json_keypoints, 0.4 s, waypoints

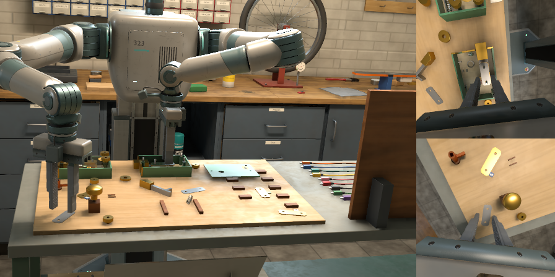R 741 -301 923, 0 0 -100, 50 87 0, 38. L 409 8 926, 0 0 -100, -100 0 0, 31. Base. Camera 2021 -291 1481, -93 24 -28, 23 97 7
{"right": {"points": [741.3, -300.9, 1043.5, 726.9, -325.7, 923.4, 755.8, -275.5, 923.6]}, "left": {"points": [408.9, 8.6, 1045.8, 383.3, 8.2, 925.8, 434.5, 8.4, 925.8]}, "base": [0.0, 0.0, 0.000]}

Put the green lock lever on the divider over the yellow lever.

{"right": {"points": [741.1, -300.8, 1043.7, 726.8, -325.6, 923.7, 755.7, -275.5, 923.8]}, "left": {"points": [455.9, 61.5, 1090.9, 422.7, 50.4, 970.9, 489.3, 72.5, 970.9]}, "base": [0.1, -0.1, 0.000]}
